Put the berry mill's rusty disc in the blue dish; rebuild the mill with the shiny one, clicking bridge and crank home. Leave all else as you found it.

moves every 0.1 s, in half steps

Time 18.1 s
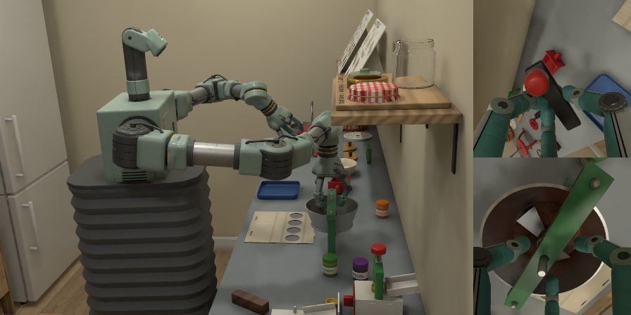C518 R555663636500600499401500516060t500462647i533519647m467519647e512608580 L541638731560577521456554428013t500522646i506491641m494491641e465596776

R500498500502500500500t500503500i497498500m503498500
R502498500t500507498i492495498m508495498
Rt500503500i497498500m503498500
Rt500510500i492496500m508496500
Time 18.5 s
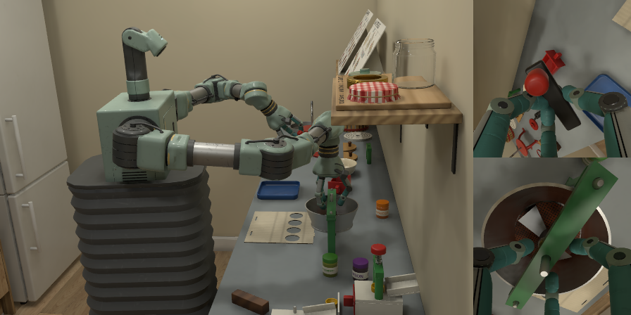C518 R556663636500600500401500516050t500467646i528516646m472516646e512608580 L541638731560577521456554428013t500522646i506491641m494491641e465596776

R498498498t500510501i491495501m509495501
Rt500511500i490494500m510494500
Rt500508500i490494500m510494500
Rt500512494i486492492m514492492
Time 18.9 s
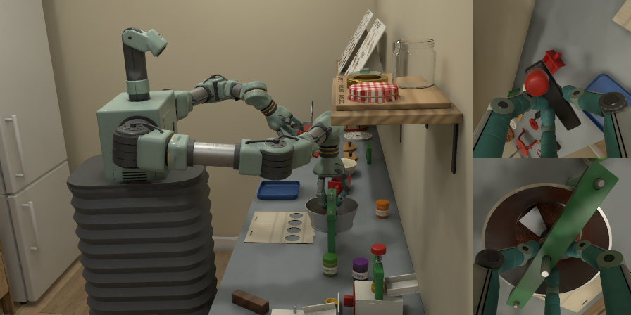C518 R556663636500600500401500516032t500474648i520513647m480512647e512608580 L541638731560577521456554428013t500522646i506491641m494491641e465596776

Rt500525486i473483480m527483480
Rt500534478i467478470m533478470
R496490498i475479477m525479477
R496482498t500536478i482478484m518478483
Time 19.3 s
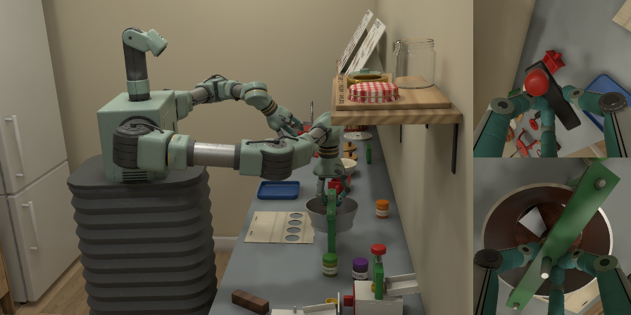C518 R556663636500600500401500516018t500476646i506511640m494511640e512608580 L541638731560577521456554428013t500522646i506491641m494491641e465596776

R496472498t500534480i484477484m516477484
R496462498i484476483m516476483
R496442498
R496436496t500535479i485475483m515475483
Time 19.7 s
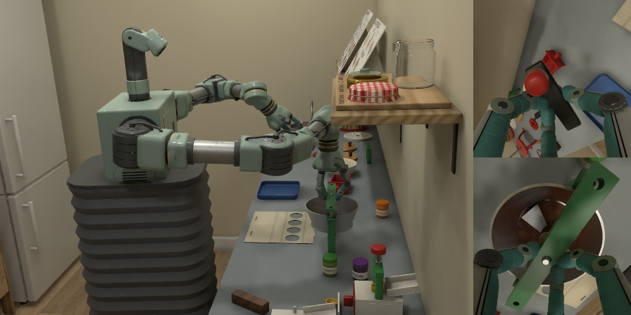C518 R556658636500600500401500516017t500476646i506511641m494511641e513605580 L541638731560577521456554428013t500522646i506491641m494491641e465596776

R492428488
R483436477t500535478i487475484m514475484
R466458447e494490442
R447482420t500536478i488474485m512474485e486508408
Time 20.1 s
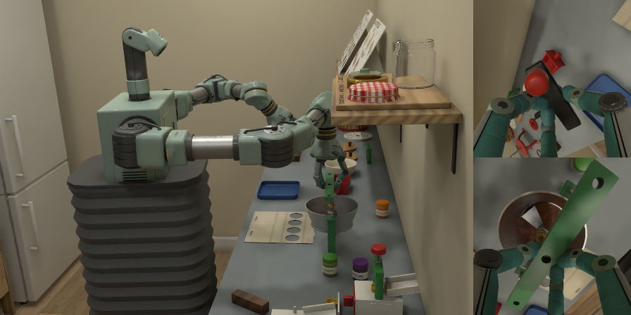C518 R553648632500600500401500516017t500475646i506510641m494510641e513598576 L541638731560577521456553428013t500522646i506491641m494491641e465596776

R432504397e477526385
R425520387t500536477i489474485m510474485
R423530385i490474485
R423534387500498500500t500537477i491473486m509473486
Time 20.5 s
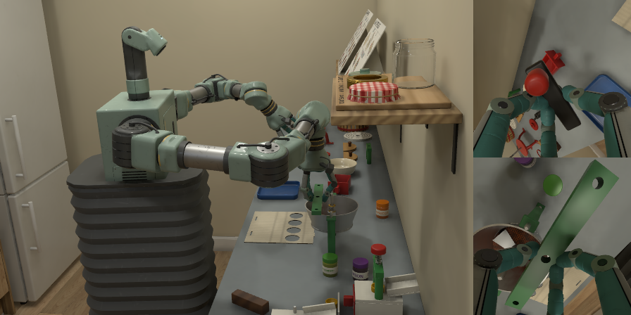C518 R541651613500600500401500516017t500475646i506510641m494510641e508603555 L541638731560577521456554428013t500522646i506491641m494491641e465596776

R425542389
R428550393i493473487m507473487
R432566399
R436580407
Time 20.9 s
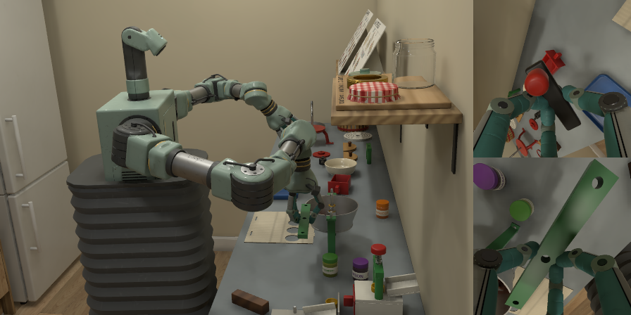C518 R530660596501600501401500515016t500474646i506510641m494510641e498609536 L541638731560577521456554428013t500522646i506491641m494491641e465596776

R445596418
R455608432500498502500t500538475i494473487m506473487
R466620449
R475626465
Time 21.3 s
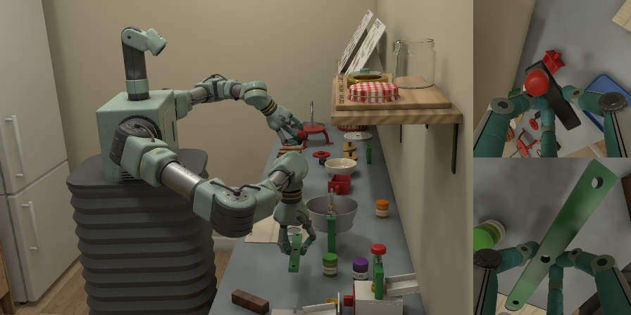C518 R523679585500600501401499514016t500474646i506509641m494509641e487619526 L541638731560577521456554428013t500522646i506491641m494491641e465596776

R483620479
R490604488
R496574494
R496548498500500498500t500531483i494480491m506480491
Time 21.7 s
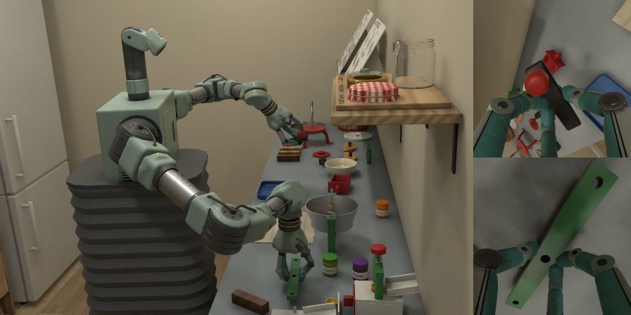C518 R522696583499600500401499514016t500474646i506509641m494509641e482629525 L541638731560577521456554428013t500522646i506491641m494491641e465596776

R498524500t500511496i497495498m503495498
R498508500t500499500i501500500m499500500
Rt500498500i502501500m498501500
Rt500497500i503501500m497501500
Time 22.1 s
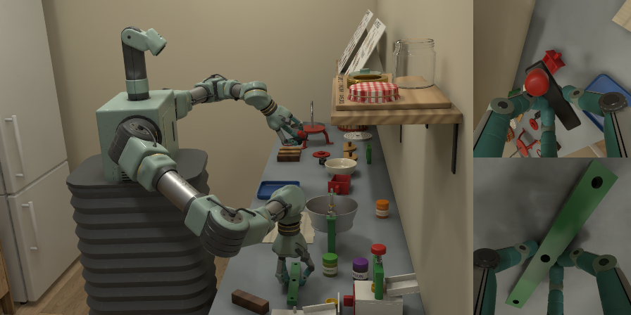C518 R521698583500600500401500514021t500471647i508511642m492511642e481631526 L541638731560577521456554428013t500522646i506491641m494491641e465596776

Rt500497500i503501500m497501500
Rt500490500i518507503m482507503
Rt500488500i519506504m480506504
Rt500492500i517505504
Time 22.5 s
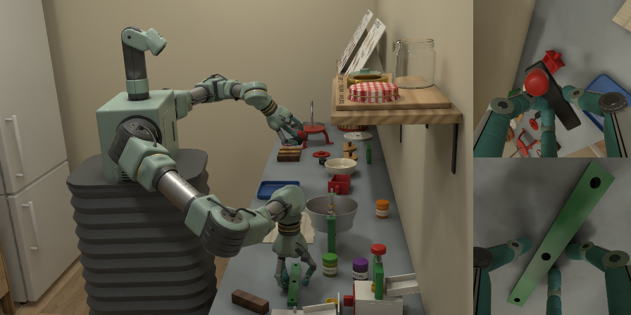C518 R522698583500600500401500514048t500461646i523516645m476516645e481631526 L541638731560577521456554428013t500522646i506491641m494491641e465596776

Rt500499500m491502502
Rt500504500i505501501
Rt500505500
Rm499500500
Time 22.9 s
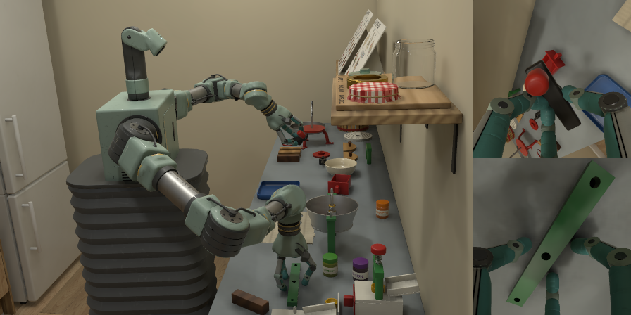C518 R522698583500600500401500514053t500464647i529518646m471517646e481631526 L541638731560577521456554428013t500522646i506491641m494491641e465596776

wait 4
R498498500
hold
hold
R498484500
R498466500500500498500
R498436502503500486500e495480486
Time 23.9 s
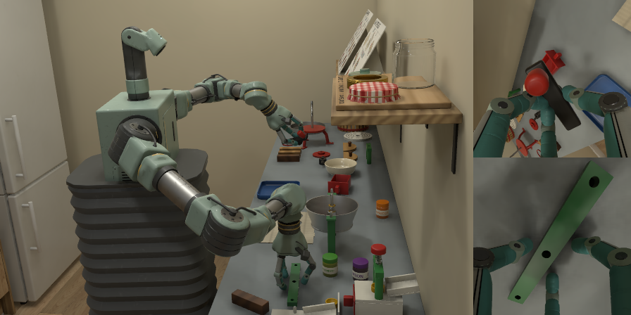C518 R522696583500600500401500514053t500465646i530518646m470517646e482630525 L541638731560577521456554428013t500522646i506491641m494491641e465596776

R498412508507500474500t500504500i497498500m503498500
R499394524508500462500t500512500i490494500m510494500
R502390544510500456500
R509396568512500453500t500502499i497498499m502498499
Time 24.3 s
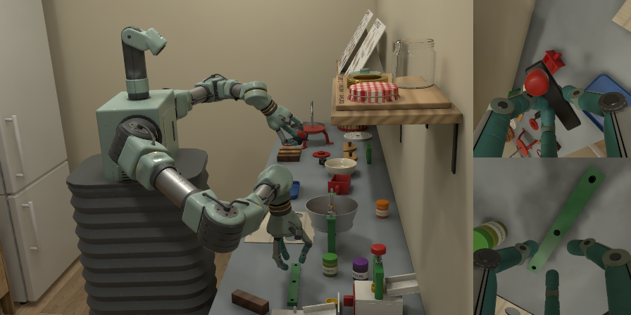C518 R522681587518598504403517514037t500474647i523514647m477513646e480626522 L541638731560577521456554428013t500522646i506491641m494491641e465596776

R514408588512500453500t500511496i487492494m513492494
R522420607512500455500t500502500i498499500m502499500e564466551
R529428617510500462500t500512497i487492495m513493495e589422568
R543432618507500478500t500516492i480489489m520489489e600404590
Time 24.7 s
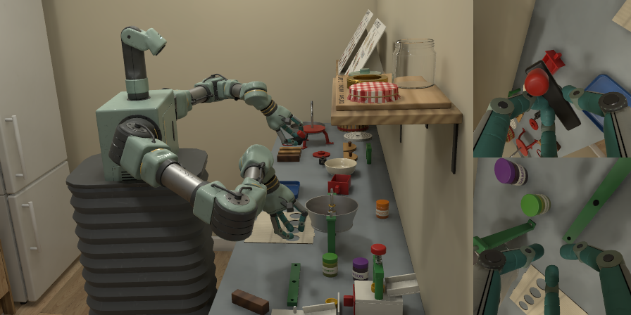C518 R527667603543590510410541517022t500481645i516510644m484509644e489620528 L541638731560577521456554428013t500522646i506491641m494491641e465596776

R557432612500500498500t500500501i500500501m500500501e594416602
R572434601495500520500t500491504i509505505m491505505e583430615
R584434593491500536500t500488506e573436625
R591438582490500542500
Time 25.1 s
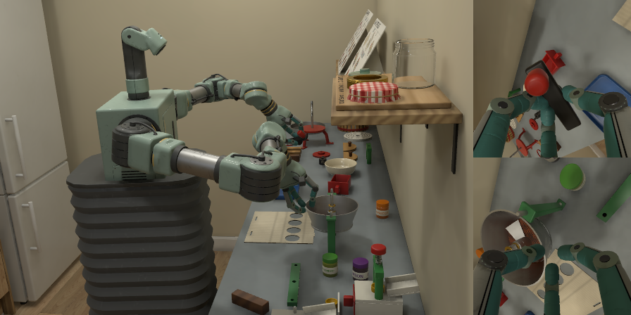C518 R538656621538592509408536516022t500480646i516509645m484509645e504606547 L541638731560577521456554428013t500522646i506491641m494491641e465596776

R591446572490500544500
R587466563492500542500m499501501
R580490555492500540500
R562522540493500534500
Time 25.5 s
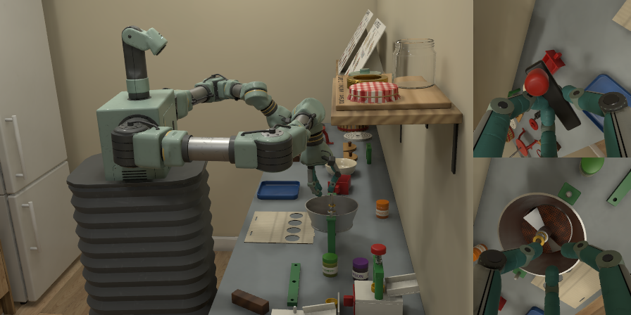C518 R552650633513599503402512514027t500478647i518510646m481511646e512597568 L541638731560577521456554428013t500522646i506491641m494491641e465596776

R539550524493500526500t500502500i500500501m501499500
R518560509497500516500t500505500i497498501m504497500
R506552500498500508500t500505500
R500532496t500505500i495497500m504498500
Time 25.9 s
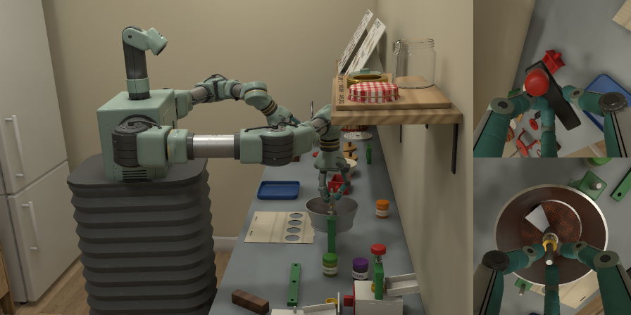C518 R557659636500600500401500514022t500482647i517510647m484509647e513600580 L541638731560577521456554428013t500522646i506491641m494491641e465596776

Rt500505500i495497500m505498500
Rt500505500i495497500m505498500
Rt500505500i495497500m505497500
Rt500501500i494497500m505497500
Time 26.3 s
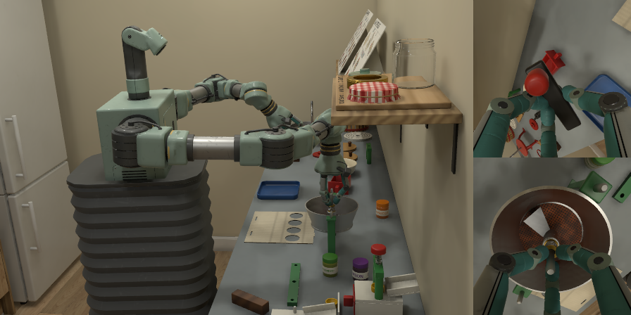C518 R557661636500600500401500514010t500487647i512506647m489507647e513601580 L541638731560577521456554428013t500522646i506491641m494491641e465596776

Ri494497500m505497500
R496494498i494497499m500500499
R496484498t500504498i496498497m504497497
R498466498t500515493i484491489m516490489
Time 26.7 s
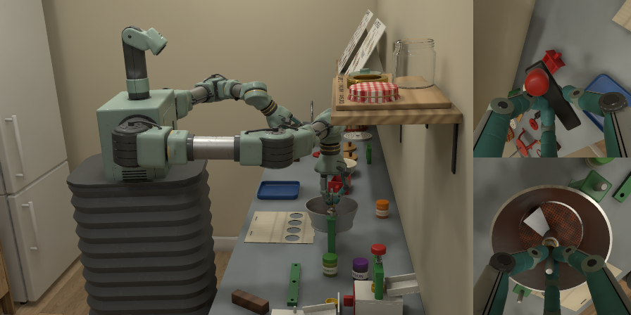C518 R557661636500600500401500514007t500486647i508504648m490506647e513601580 L541638731560577521456554428013t500522646i506491641m494491641e465596776

R498438498t500522488i478487482m525485482
R496416496i479488484
R488408496t500521487i478486482m524484481
R470414491t500524485i475485479m526482478
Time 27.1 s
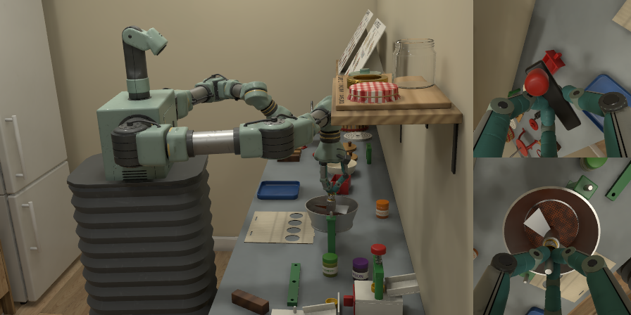C518 R557650636500600500401500514003t500488647i506504646m492506646e513593580 L541638731560577521456554428013t500522646i506491641m494491641e465596776

R437428485t500526483i473483476m528480475
R405444478i473483475m529480474e491482438
R377460473500500502500i473483476
R365476471
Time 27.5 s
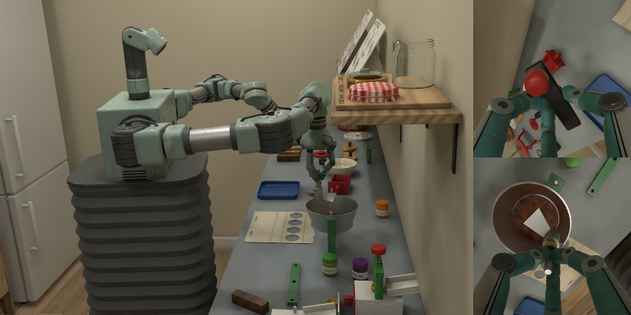C518 R545640633501600500401500514002t500489646i505503645m493506646e512588571 L541638731560577521456554428013t500522646i506491641m494491641e465596776

R363496470
R367520471
R383556475m528479474
R401586480
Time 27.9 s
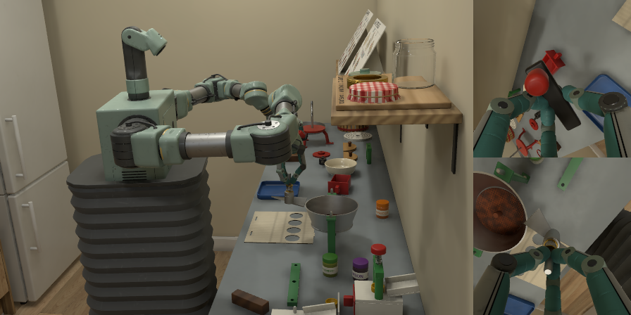C518 R523642629500600500401500514002t500489646i505503645m493506646e510593560 L541638731560577521456554428013t500522646i506491641m494491641e465596776

R425612485
R445626488502500502500
R464632491502500502500e482610489
R476632493e480604491
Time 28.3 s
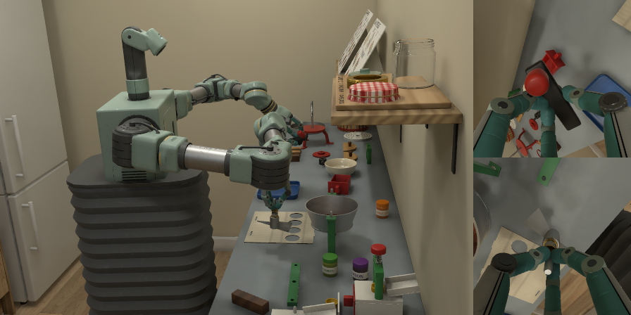C518 R513662627499600501401499514002t500489646i505503645m492506646e508608557 L541638731560577521456554428013t500522646i506491641m494491641e465596776

R486620495t500526482i474483476m527478474
R492602496
R496572498
R498544498t500518490i482488486m520485485
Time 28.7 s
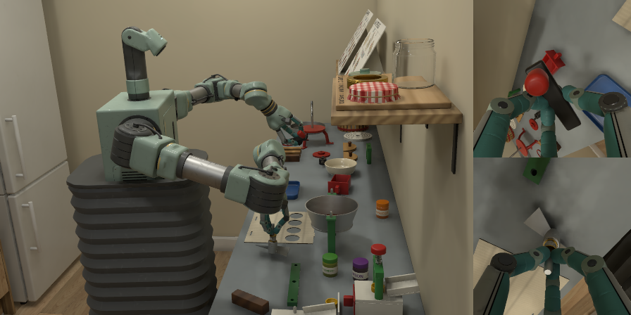C518 R511680627499600501401499514002t500489646i505503645m492505646e505621556 L541638731560577521456554428013t500522646i506491641m494491641e465596776

R498522498t500504498i495497497m505496497
Rt500499500i501501500m499500500
Rt500498500i502501500m498501500
R498502498t500497500i503502500m497501500
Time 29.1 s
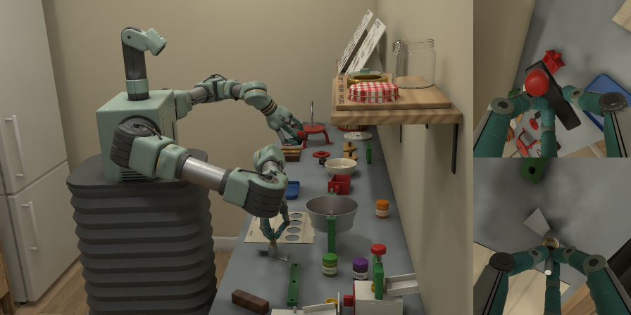C518 R511683627499600501401499514007t500486647i507504646m491507646e504623556 L541638731560577521456554428013t500522646i506491641m494491641e465596776

Rt500495500i506503500m496502500
Rt500490500i512507500m490505500
Rt500494500i510505501m492504500
hold
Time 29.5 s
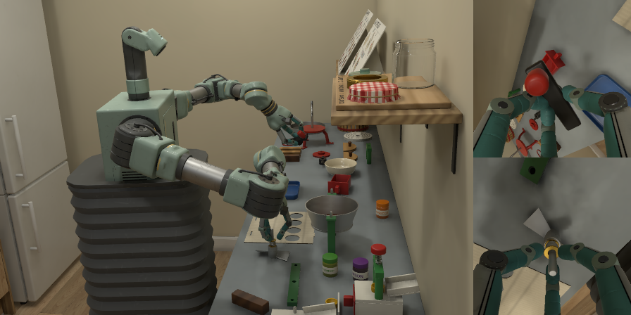C518 R511684627499600501401499514024t500478647i516510646m483510646e504623556 L541638731560577521456554428013t500522646i506491641m494491641e465596776

hold
hold
hold
R498482498
R498466498
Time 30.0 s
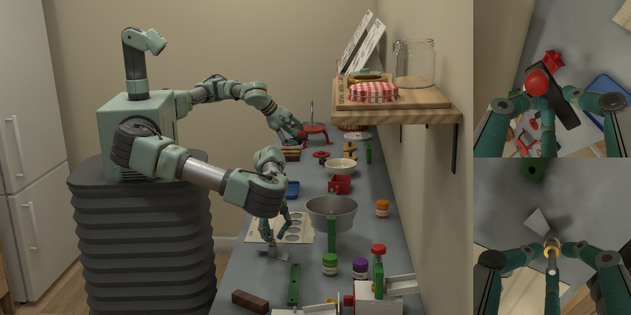C518 R511683627499600501401499514028t500478647i519511647m481511646e504623556 L541638731560577521456554428013t500522646i506491641m494491641e465596776

R500438498504500492500
R502418498507500482500
R514406501513500469500
R528404503516500459500
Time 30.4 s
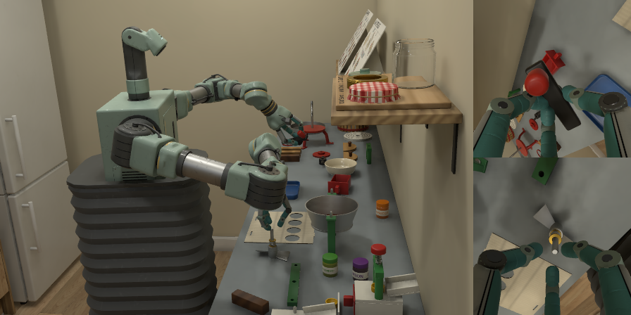C518 R512674627505600503401504514028t500478647i519511647m481511646e505616554 L541638731560577521456554428013t500522646i506491641m494491641e465596776

R550414508518500455500
R571426511518500455500
R597442518515500463500
R615454521
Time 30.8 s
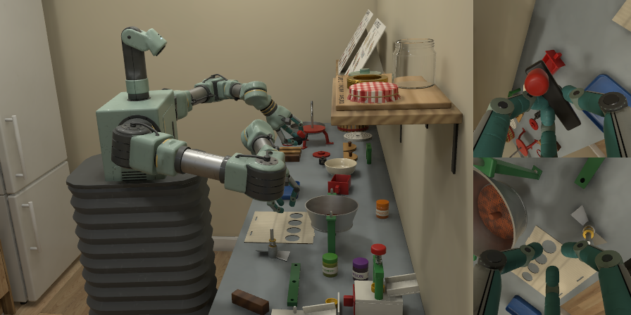C518 R524659629531594514406529516028t500478647i519511647m481511646e506610551 L541638731560577521456554428013t500522646i506491641m494491641e465596776

R627466525498500500500
R627478525489500522500
R617494523485500535500
R605508522484500541500
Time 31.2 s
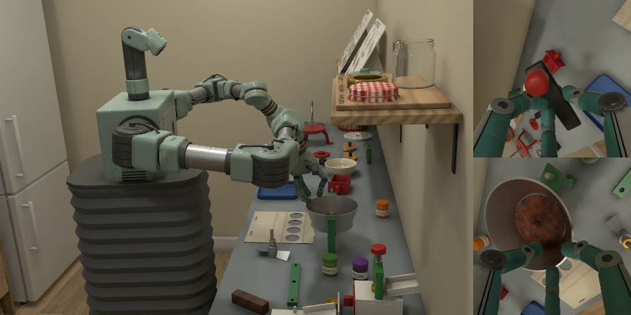C518 R542655633528595511405526515028t500478647i519511647m481511646e509604561 L541638731560577521456554428013t500522646i506491641m494491641e465596776

R583534517484500541500
R565560511484502539500
R538582504487502529500
R518592499
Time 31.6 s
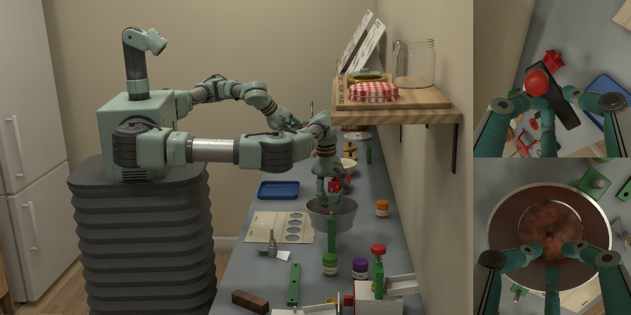C518 R557664636502600501401502514028t500478647i519511647m481511646e513603579 L541638731560577521456554428013t500522646i506491641m494491641e465596776

R504580496498500504500
R498556496t500503500i498499500m501499500
R498530496t500505500i495498500m504497500
R498512498t500505500
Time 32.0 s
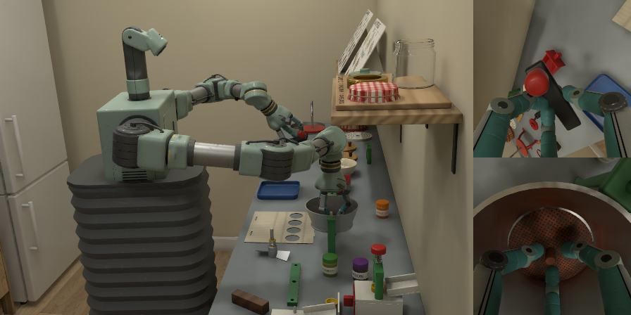C518 R557675636500600500401500514024t500480647i517510647m482511646e512610581 L541638731560577521456554428013t500522646i506491641m494491641e465596776

Rt500505500i495497500m504498500
Rt500505500i495497500m504498500
Rt500505500i495497500m504498500
Rt500501500i495497500m504498500
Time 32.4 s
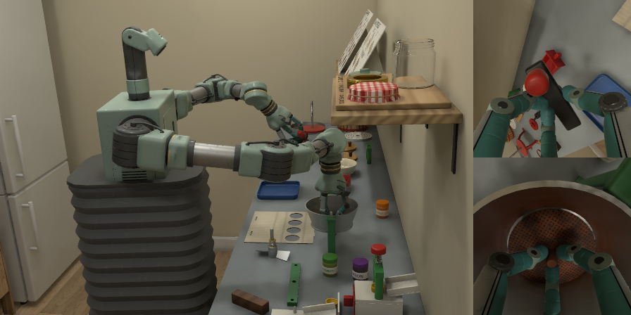C518 R558676636500600500401500514014t500485647i512507647m486508647e512610582 L541638731560577521456554428013t500522646i506491641m494491641e465596776

Ri499499499m504497500
Rm502499500
Rt500511495i488493493m510494494
Rt500519490i478488486m519489487
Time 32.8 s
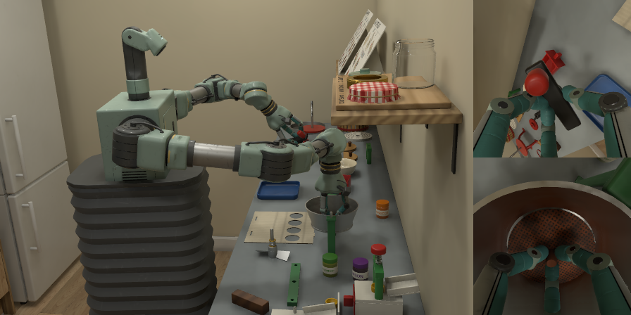C518 R557676636500600500401500514011t500486647i511506647m489506647e512610582 L541638731560577521456554428013t500522646i506491641m494491641e465596776

R496486498t500521489i475486483m522487484
R496472498i477486484
R496440498
R496410498
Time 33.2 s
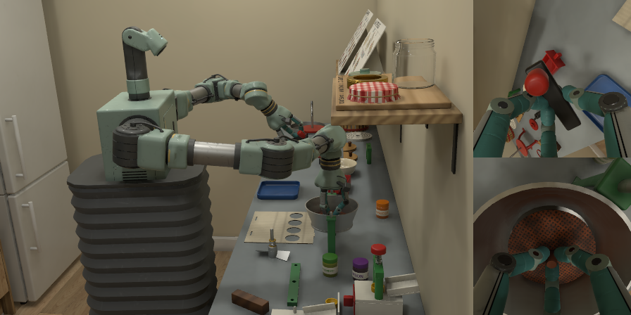C518 R557671636500600500401500514008t500488646i509506646m489506646e512608581 L541638731560577521456554428013t500522646i506491641m494491641e465596776

R490390504t500520489i477485483m523487483
R481388515t500522487i474483480m526485480e504440510
R460406540t500524484i472482476m528484476
R437428567500498502500t500525483i470481475m529483475
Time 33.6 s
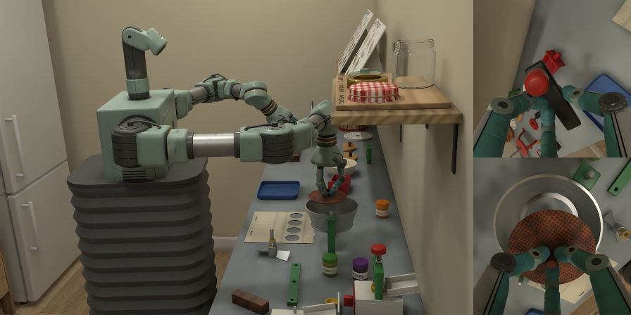C518 R555655638500600500401500514007t500488646i509506646m490506646e513598581 L541638731560577521456554428013t500522646i506491641m494491641e465596776

R418454589
R408472600t500525484
R410484602500498500500
R414492596
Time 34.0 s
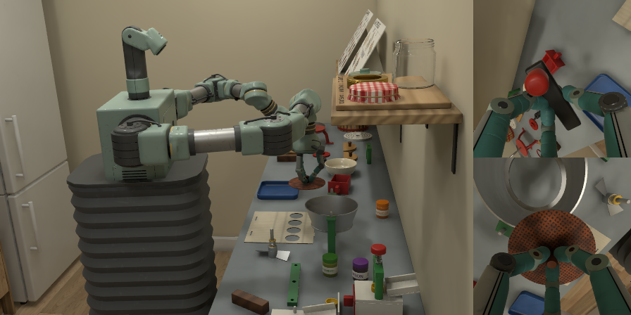C518 R540649656500600500401500513007t500489646i509506646m490506646e513595590 L541638731560577521456554428013t500522646i506491641m494491641e465596776

R429498575
R446498552
R469498527
R484496513
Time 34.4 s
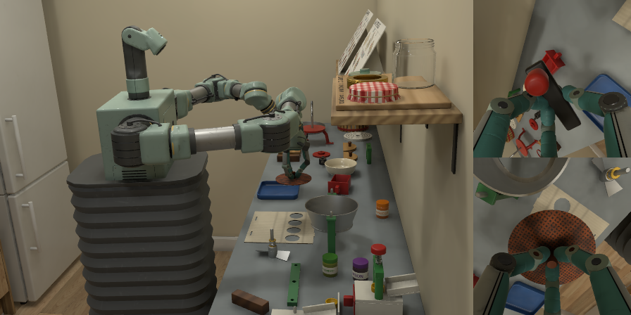C518 R532649665500600500401500512007t500489646i509506646m490506646e512596597 L541638731560577521456554428013t500522646i506491641m494491641e466596776

R494498502
hold
R498498498502498500500
hold
hold
